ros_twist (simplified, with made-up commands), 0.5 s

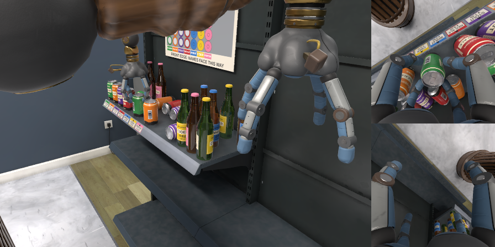R 504 -645 299, 0 0 -100, 0 100 0, 195, tips 0 -110 179, 109 0 179, 0 109 179, -109 0 179. L 638 294 100, 5 -3 -100, -26 96 -5, 75, tips 0 47 178, 47 0 178, 0 -47 178, -47 0 178. Base. Camera 81 -921 502, 53 76 -38, 82 -57 1

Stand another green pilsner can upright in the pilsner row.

right_twist: {linear: {x: 0.000, y: -0.001, z: 0.000}, angular: {x: 0.00, y: 0.00, z: 0.00}}
right_gripper: {position: 0.195}
right_thumb: {thumb_x: 0.000, thumb_y: 0.000, thumb_z: 0.000}
right_index: {index_x: 0.000, index_y: 0.000, index_z: 0.000}
right_middle: {middle_x: 0.000, middle_y: 0.000, middle_z: 0.000}
right_ring: {ring_x: 0.000, ring_y: 0.000, ring_z: 0.000}
left_twist: {linear: {x: -0.001, y: 0.000, z: 0.003}, angular: {x: 0.07, y: 0.08, z: -0.51}}
left_gripper: {position: 0.077}
left_thumb: {thumb_x: 0.000, thumb_y: -0.001, thumb_z: 0.001}
left_index: {index_x: -0.002, index_y: 0.000, index_z: 0.001}
left_middle: {middle_x: 0.000, middle_y: 0.002, middle_z: 0.001}
left_ring: {ring_x: 0.002, ring_y: 0.000, ring_z: 0.001}
cmd_vel: {linear: {x: 0.000, y: 0.000}, angular: {z: 0.000}}
